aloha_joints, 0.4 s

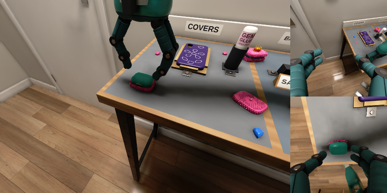R joints 81 34 -69 99 -101 91 19, 421 -26 52, 1 1 -100, -50 -87 -1, 55, tips 0 -36 145, 12 35 146, -12 35 146. L joints 54 75 -28 114 -90 57 -88, 518 195 249, 52 -56 -64, -73 -68 1, 75, tips 0 46 146, 12 -45 147, -12 -45 147. Torso joints 484. Base. Head -6 45. Camera 189 -8 192, 71 -7 -70, -10 -99 0
[0.949, 1.309, -0.482, 1.988, -1.573, 0.993, -1.537, 0.59, 0.000, 0.046, 0.146, 0.012, -0.045, 0.147, -0.012, -0.045, 0.147, 1.418, 0.600, -1.196, 1.725, -1.756, 1.590, 0.338, 0.43, 0.000, -0.036, 0.145, 0.012, 0.035, 0.146, -0.012, 0.035, 0.146, 0.484, 0.000, 0.000, 0.000, -0.101, 0.781]

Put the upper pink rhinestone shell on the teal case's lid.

[0.949, 1.309, -0.482, 1.987, -1.573, 0.993, -1.538, 0.60, 0.000, 0.046, 0.146, 0.012, -0.046, 0.147, -0.012, -0.046, 0.147, 1.423, 0.700, -1.154, 1.834, -1.702, 1.627, 0.351, 0.44, 0.000, -0.037, 0.145, 0.012, 0.035, 0.146, -0.012, 0.035, 0.146, 0.483, 0.000, 0.000, 0.000, -0.099, 0.780]
